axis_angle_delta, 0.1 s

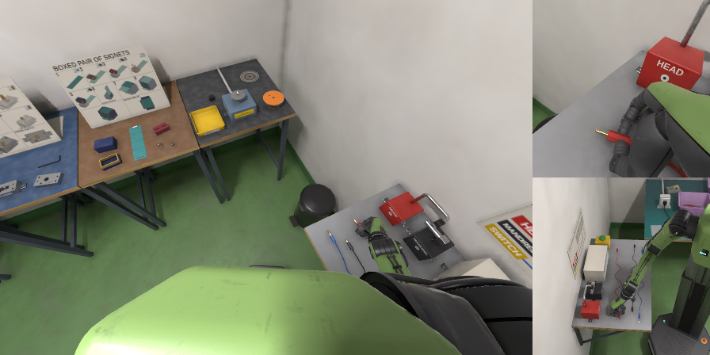R 358 -375 -3, 24 24 -94, 65 -76 -4, 1, tips 17 34 106, 20 56 108, 6 44 65, -10 41 57. Base. Camera 115 3 823, 48 2 -87, 4 -100 0

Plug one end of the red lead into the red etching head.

position: 0.0 0.0 0.4; rotation: -0.81 -0.37 -0.45 0.1; gripper: 0.0; thumb: 0.1 0.8 -0.3; index: 0.1 -0.9 -0.5; middle: 0.0 0.1 -0.2; ring: 0.0 0.1 -0.1
base: 0.0 0.0 0.0
